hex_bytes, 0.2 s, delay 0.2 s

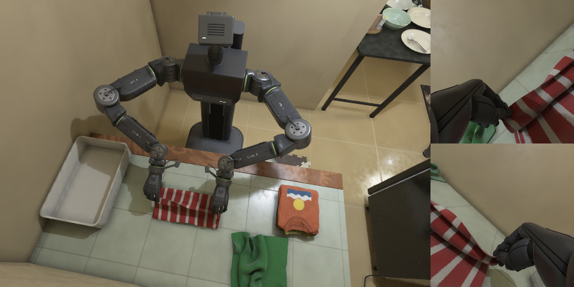R -221 983 250, -7 90 -43, -14 -44 -89, 0, tips 12 41 102, 19 43 106, 4 35 104, -10 38 102, -23 40 92. L 19 983 205, -9 90 -43, 20 44 88, 0, tips 12 -42 103, 18 -39 104, 2 -42 107, -11 -38 102, -23 -40 92. Base. Camera 1909, 2 89 46, 100 -2 0

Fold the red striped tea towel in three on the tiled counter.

800800800800800800FFF800800800800800800800800800800800800800800800800800800800800800FFF800800800800800800800800800800800800800800800800800800
